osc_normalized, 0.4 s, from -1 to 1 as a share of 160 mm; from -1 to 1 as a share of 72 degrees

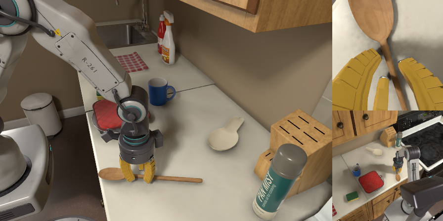R 414 -130 20, 0 0 -100, 46 89 0, 31. Camera 329 -511 536, 31 74 -60, 92 -38 1

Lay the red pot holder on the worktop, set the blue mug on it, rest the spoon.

[-0.003, 0.001, -0.101, 0.000, 0.000, 0.000, 0.41]
